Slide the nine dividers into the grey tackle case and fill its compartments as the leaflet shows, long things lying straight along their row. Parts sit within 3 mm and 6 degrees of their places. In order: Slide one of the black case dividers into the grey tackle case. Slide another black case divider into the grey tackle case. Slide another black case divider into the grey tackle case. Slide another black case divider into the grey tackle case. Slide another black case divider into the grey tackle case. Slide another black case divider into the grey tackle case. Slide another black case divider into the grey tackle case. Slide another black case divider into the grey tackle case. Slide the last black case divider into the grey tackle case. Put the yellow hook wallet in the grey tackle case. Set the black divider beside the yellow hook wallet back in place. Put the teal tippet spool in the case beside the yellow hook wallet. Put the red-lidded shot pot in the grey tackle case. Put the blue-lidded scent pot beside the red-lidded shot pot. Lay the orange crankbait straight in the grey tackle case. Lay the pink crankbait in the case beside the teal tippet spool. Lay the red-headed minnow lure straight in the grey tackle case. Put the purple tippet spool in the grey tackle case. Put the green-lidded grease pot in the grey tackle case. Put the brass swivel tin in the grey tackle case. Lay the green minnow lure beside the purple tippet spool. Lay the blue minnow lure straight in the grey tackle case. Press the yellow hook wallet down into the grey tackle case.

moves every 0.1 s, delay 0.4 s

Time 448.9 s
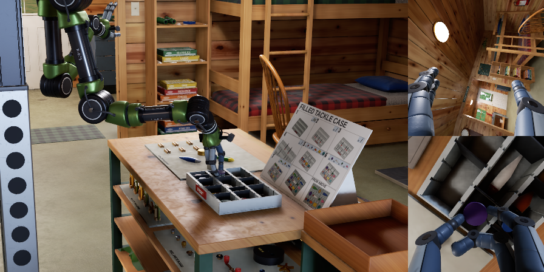C515 R512666757516599494457502410015t500471646i512527647m488478598e411612760 L398558981535471589510596527126t500575645i512426647m488426647e353614865

hold
Rt500495500
Rt500495500i500502500
Rt500495500
Rt500494500i500499500
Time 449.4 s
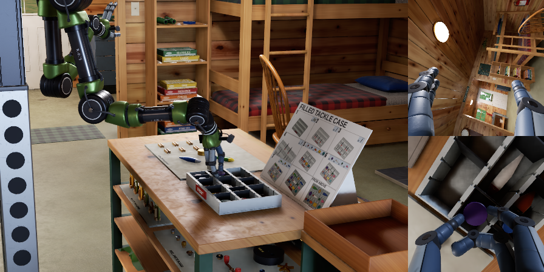C515 R512667757516598494457502410015t500471646i512527647m488478598e411612760 L398558981535471589510596527126t500575645i512426647m488426647e353614865

Rt500494500i500499500
R499500501
Rt500494501
hold
Rt500495501
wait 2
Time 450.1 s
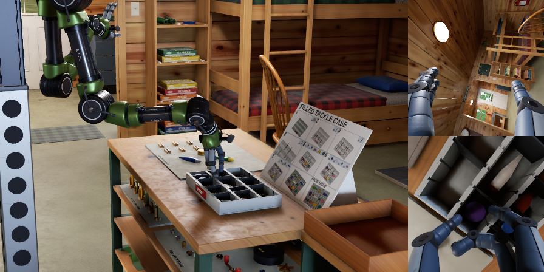C515 R512667757516598494457502410021t500466646i512530647m488478598e411612760 L398558981535471589510596527126t500575645i512426647m488426647e353614865

R500497501
R499494501
R500488501t500494501
R499483503t500494500
R497481512500498501500t500496500
R495482524500495503500t500500499
R492486541501491506500t500505500i500501500
R489490555501488508500t500506500
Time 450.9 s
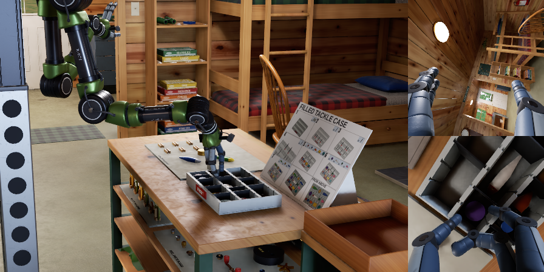C515 R512665757516598494457502410022t500465647i512530647m488478598e411612760 L398558981535471589510596527126t500575645i512426647m488426647e353614865

R488495565501487510500t500505500
R487500568500486510500t500503499
R489505560500488509500
R490509547500490507500
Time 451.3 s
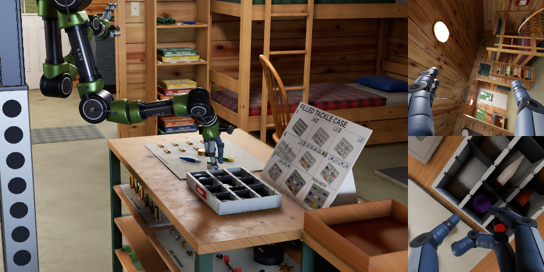C515 R512660761515599495460501408025t500462646i512530647m488478598e411612761 L398558981535471589510596527126t500575645i512426647m488426647e353614865

R494507528
R496504514
R498501504
hold
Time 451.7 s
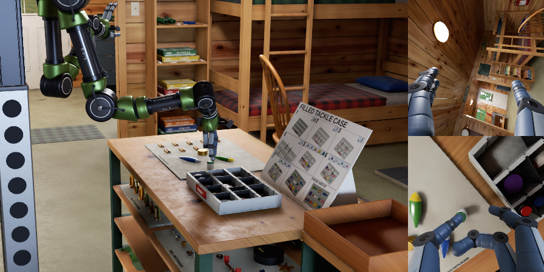C515 R508659784504600496475497403020t500468646i512531647m488478598e415611764 L398559981535471589510596527126t500575645i512426647m488426647e353614865

hold
hold
hold
hold
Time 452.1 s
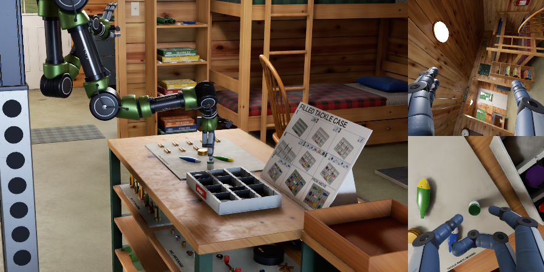C515 R506661791501600496480496402020t500468645i512531647m488478598e417611766 L398559981535471589510596527126t500575645i512426647m488426647e353614865

hold
R499503500
R498507500
R498511500500499501500
R498512500
R499511500
R499509500
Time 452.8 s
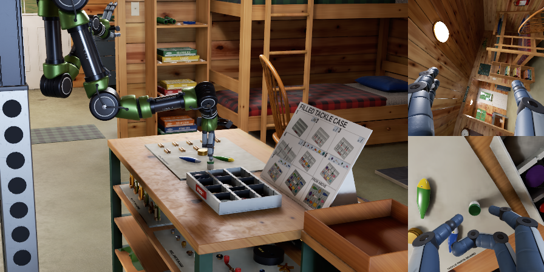C515 R506662791501600497480497402020t500468645i512531647m488478598e417611766 L398558981535471589510596527126t500575645i512426647m488426647e353614865

R499505500
R499503500
hold
hold
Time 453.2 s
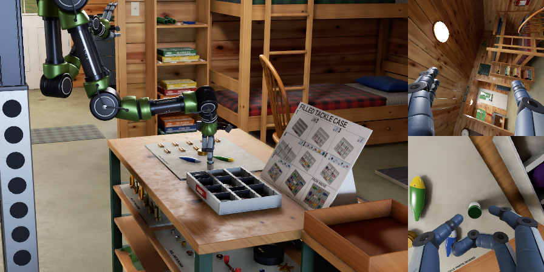C515 R506666791500600496481496402020t500468645i512531647m488478598e417611766 L398559981535471589510596527126t500575645i512426647m488426647e353614865

hold
Rt500504500i500496500
Rt500503501i500497501
Rt500503501
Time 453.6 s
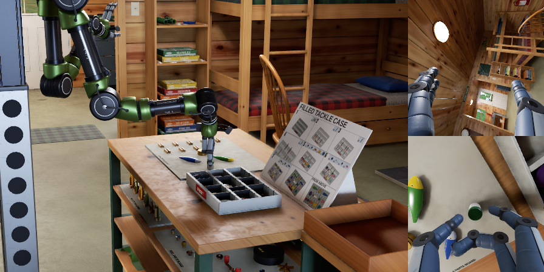C515 R506667792500600496481497402020t500468645i512531647m488478598e417611766 L398558981535471589510596527126t500575645i512426647m488426647e353614865

Rt500504500i500497500
Rt500505500i500496500
Rt500505500i500496500
Rt500505500i500496500
Rt500505500i500496500
Rt500504499i500496499
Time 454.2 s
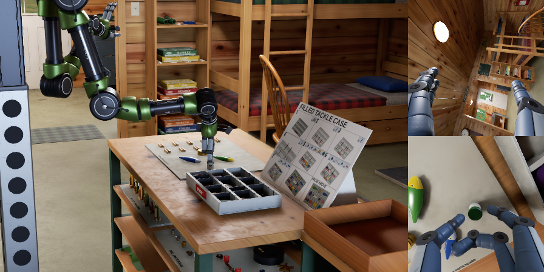C515 R506667792500600496481497402014t500472646i512528648m488478598e417611766 L398558981535471589510596527126t500575645i512426647m488426647e353614865

Ri500496499
Ri500496500
Rt500501500i500496500
hold
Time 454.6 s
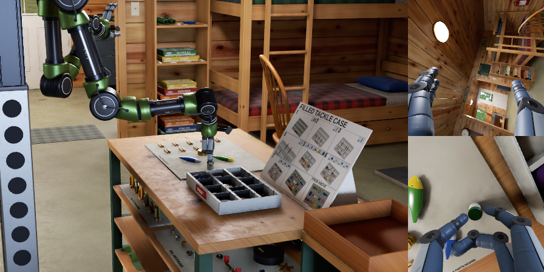C515 R506667792500600496481497402006t500478646i512523648m488478598e417611766 L398558981535471589510596527126t500575645i512426647m488426647e353614865

Rt500502501i500495499
Rt500503500i500495498
Ri500495498
Rt500504499i500495498
hold
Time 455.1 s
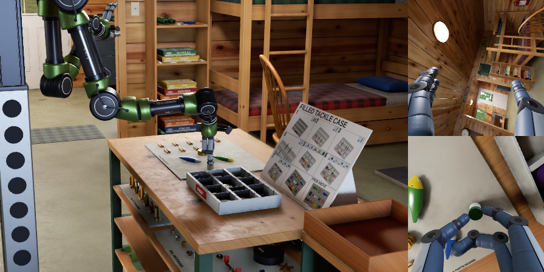C515 R506667792500600496481496402002t500480646i512519647m488478598e417611766 L398558981535471589510596527126t500575645i512426647m488426647e353614865

Rt500505498
R499498500
R499496500
R499491500
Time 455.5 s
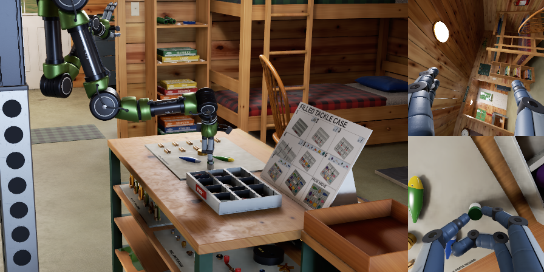C515 R506667792500600496481497402001t500480646i512518647m488478598e417611766 L398559981535471589510596527126t500575645i512426647m488426647e353614865

R499487499
R499482499
R499477499
R501475495500502500500
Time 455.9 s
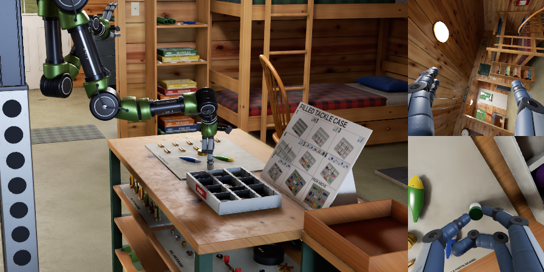C515 R506666792500600496481497402000t500482645i512519647m488478598e417611766 L398558981535471589510596527126t500575645i512426647m488426647e353614865

R505476484500506500500
R509480469500511500500
R514483451500517500500
R519485437500522500500
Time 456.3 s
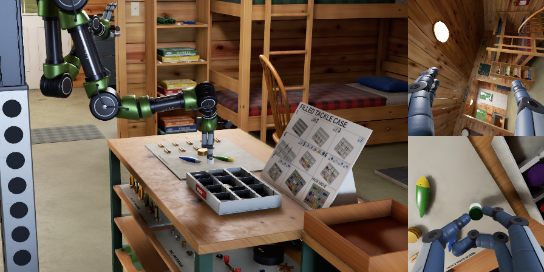C515 R506661792500600497481497402000t500482645i512519647m488478598e417611766 L398558981535471589510596527126t500575645i512426647m488426647e353614865

R522487428500526500500
R523490423500528500500
R523494422499528500500
R524497421499528499500
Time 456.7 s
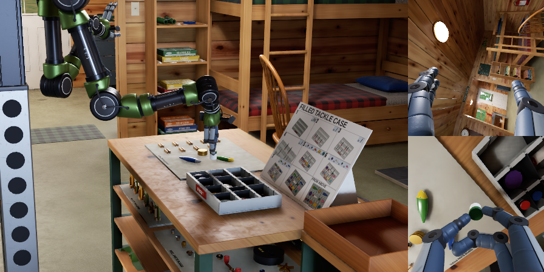C515 R509654781500600497469497405000t500482645i512519647m488478598e418610764 L398559981535471589510596527126t500575645i512426647m488426647e353614865

R524501422499528499500
R524504422499528499500
R523507425499527500500
R520510432499525500500
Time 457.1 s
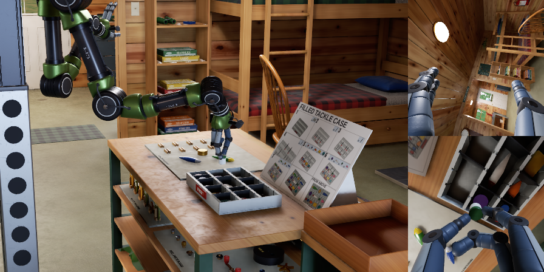C515 R517651757498600497442497419000t500482645i512519647m488478598e422609759 L398558981535471589510596527126t500575645i512426647m488426647e353614865

R516512444499520499500
R511511460499515499500
R506507477
hold
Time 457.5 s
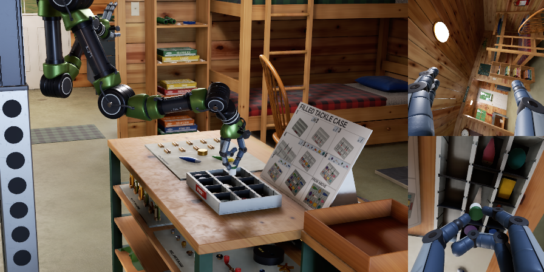C515 R524653732497600498420497441000t500482645i512519647m488478598e429606751 L398558981535471589510596527126t500575645i512426647m488426647e353614865

hold
hold
hold
hold
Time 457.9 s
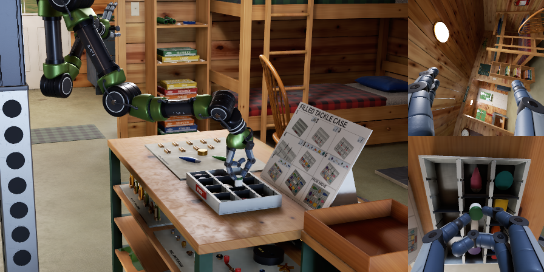C515 R528657720497600498411497454000t500482645i512519647m488478598e434602746 L398558981535471589510596527126t500575645i512426647m488426647e353614865

hold
hold
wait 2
R499501500
R499504500
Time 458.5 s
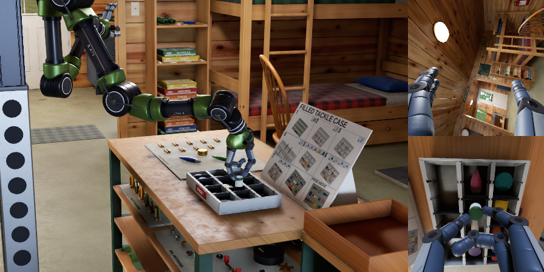C515 R528657719498600497411497455000t500482645i512519647m488478598e434602746 L398558981535471589510596527126t500575645i512426647m488426647e353614865

R499508500
R499510500
R499511500
R498512500
R498512500
R499512500
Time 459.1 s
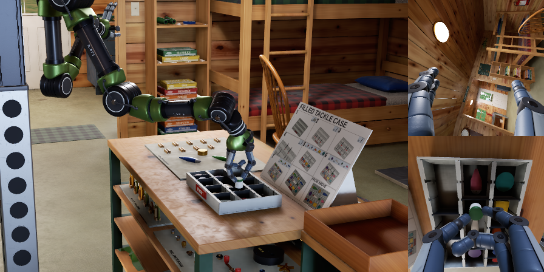C515 R528658719498600497411497455000t500482645i512519647m488478598e434602746 L398558981535471589510596527126t500575645i512426647m488426647e353614865

R499510500
R499508500
hold
hold
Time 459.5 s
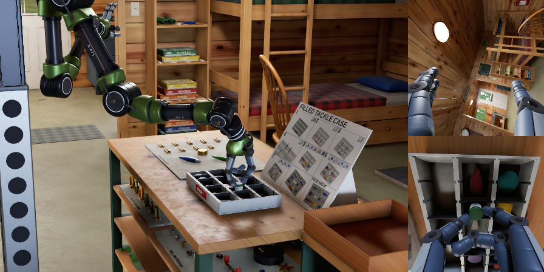C515 R528662719498600497411497455000t500482645i512519647m488478598e434602746 L398558981535471589510596527126t500575645i512426647m488426647e353614865

hold
hold
Rt500496500i500503500
Rt500497500
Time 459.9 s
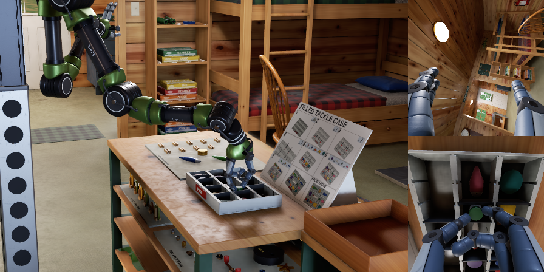C515 R528665719498600497411497455000t500482645i512519647m488478598e434602746 L398558981535471589510596527126t500575645i512426647m488426647e353614865

Rt500497499
Rt500498500
hold
hold
Ri500499500
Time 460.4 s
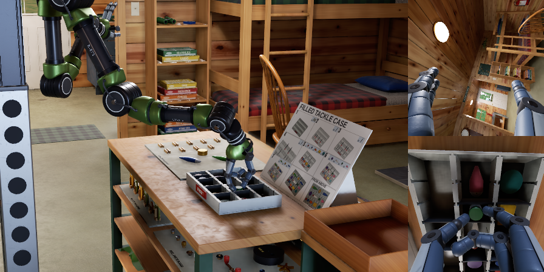C515 R528665719498600497411497455003t500479645i512521647m488478598e434602746 L398558981535471589510596527126t500575645i512426647m488426647e353614865

Rt500500501
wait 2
Rt500499501
Rt500499500
Rt500498500
Rt500498499
Rt500498499
R500497501t500498499
R500493501
R500489501t500499501
R497488506500498500500t500500501
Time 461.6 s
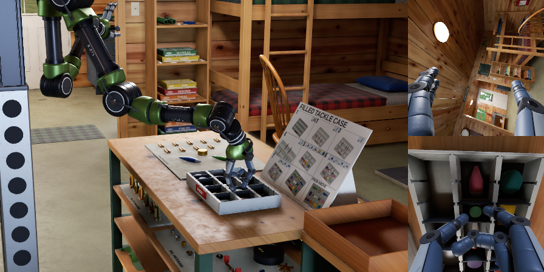C515 R528665719498600497411497455005t500478645i512521647m488478598e434602746 L398558981535471589510596527126t500575645i512426647m488426647e353614865

R494487517500493500500t500501501
R490487535500486500500
R485487553501478500500t500501500
R481489567501472500500
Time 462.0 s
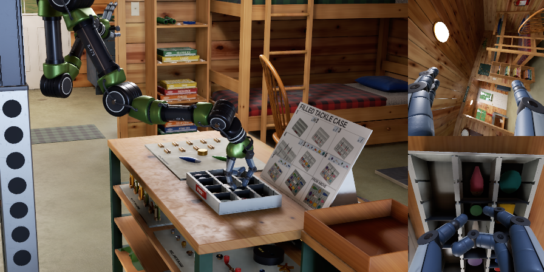C515 R528664719498600497411497455006t500476645i512521647m488478598e434602746 L398558981535471589510596527126t500575645i512426647m488426647e353614865

R479489576501468500500
R478491580500467500500
R478492582500466500500
R478494583501465501500
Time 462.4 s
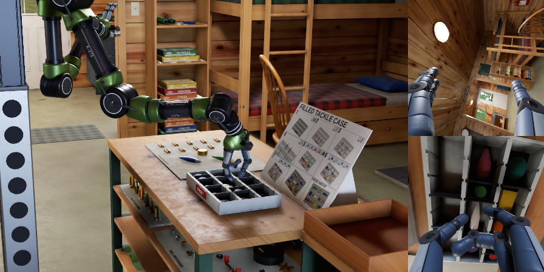C515 R526660731498600497419497441005t500477646i512521647m488478598e431604749 L398558981535471589510596527126t500575645i512426647m488426647e353614865

R478495583501465501500
R477497583501465501500
R477498582501465500500
R478500582501465500500
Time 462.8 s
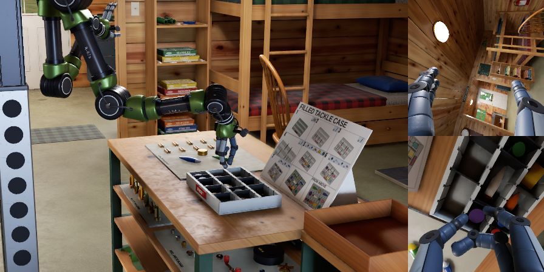C515 R519657756500600496446497416005t500477646i512521647m488478598e425608757 L398558981535471589510596527126t500575645i512426647m488426647e353614865

R478502582501465501500
R478504583501466501500
R478505583501466501500
R478506581501466500500
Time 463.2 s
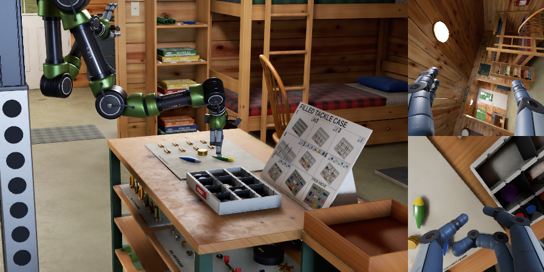C515 R512656783501600496482496402005t500477646i512521647m488478598e423609763 L398558981535471589510596527126t500575645i512426647m488426647e353614865

R478508578501467500500
R480508570501470500500
R484509557501476501500
R489508540501483501500
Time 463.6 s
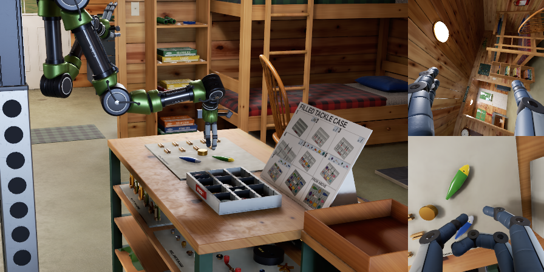C515 R506657810501600497521496402005t500477646i512521647m488478598e425608771 L398559981535471589510596527126t500575645i512426647m488426647e353614865

R493505522
R496502508501496500500
R499500501
hold
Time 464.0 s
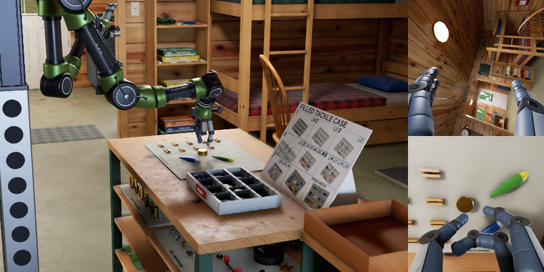C515 R500660830502600497548497413005t500477646i512521647m488478598e429605780 L398559981535471589510596527126t500575645i512426647m488426647e353614865

hold
Rt500496500i500502500
hold
R499499499t500496500
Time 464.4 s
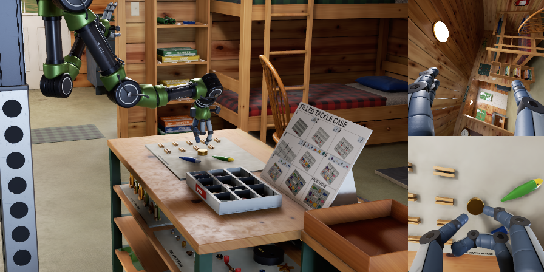C515 R499661836502600498556497417005t500477646i512521647m488478598e430604782 L398559981535471589510596527126t500575645i512426647m488426647e353614865

Rt500496500i500503500
Rt500496500
Rt500496500i500503500
Rt500496500i500503500
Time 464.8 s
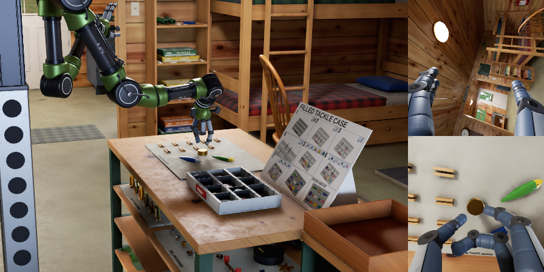C515 R499661836502600498556498417008t500475646i512522647m488478598e431603783 L398559981535471589510596527126t500575645i512426647m488426647e353614865

hold
Ri500503500
Ri500503500
hold
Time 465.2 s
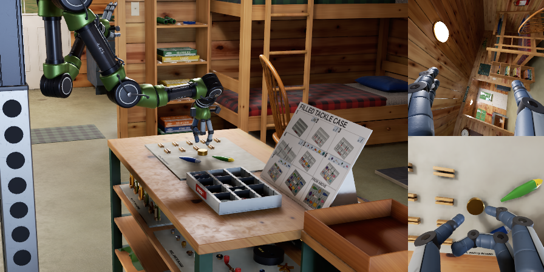C515 R499661835502600498555498417015t500470646i512525647m488478598e431604782 L398559981535471589510596527126t500575645i512426647m488426647e353614865

Ri500503500
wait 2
R499505499
R499511499
R499517499
R500519498
R500517498
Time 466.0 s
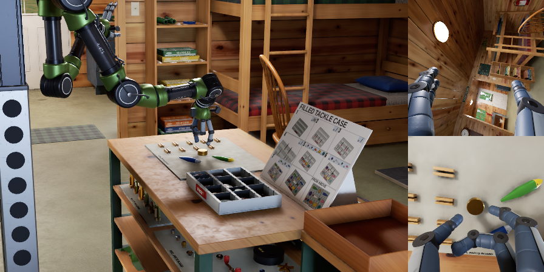C515 R499661835502600498555498417020t500468646i512531647m488478598e431604782 L398559981535471589510596527126t500575645i512426647m488426647e353614865

R499514498
R499509499
hold
R499502500
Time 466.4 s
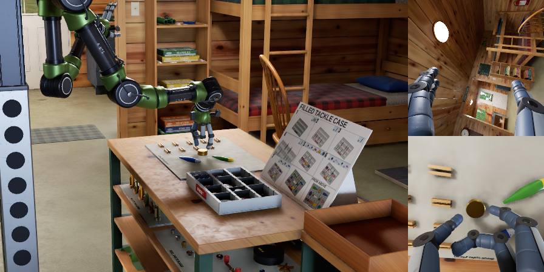C515 R499666835502600498555498417020t500468646i512531647m488478598e431603783 L398559981535471589510596527126t500575645i512426647m488426647e353614865

hold
R499500499
hold
hold
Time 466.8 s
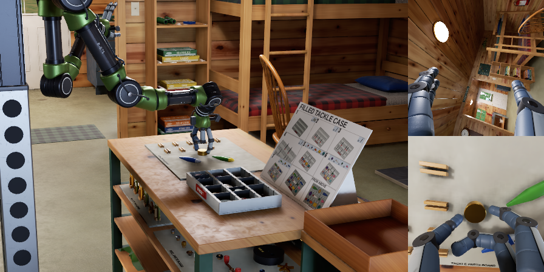C515 R499670835502600498555498417020t500468646i512531647m488478598e431603783 L398559981535471589510596527126t500575645i512426647m488426647e353614865

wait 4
Rt500505500i500496500
hold
Rt500505500i500496500
Rt500504500i500496500
Rt500502500i500496500
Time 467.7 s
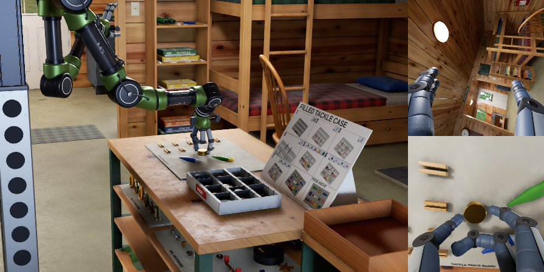C515 R499670835502600498555498417020t500468646i512531647m488478598e431603783 L398559981535471589510596527126t500575645i512426647m488426647e353614865

Rt500502499i500495499
Rt500503499i500495499
Rt500504499i500495499
Rt500505499i500495499
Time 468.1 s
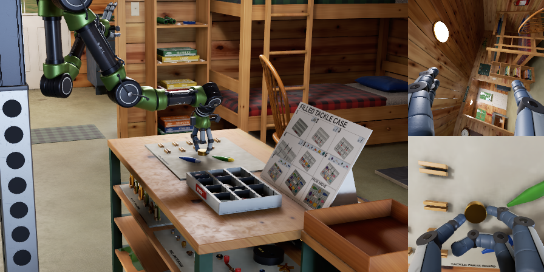C515 R499670835502600498555498417012t500473646i512527647m488478598e431603783 L398559981535471589510596527126t500575645i512426647m488426647e353614865

Rt500506499
hold
hold
R499497499
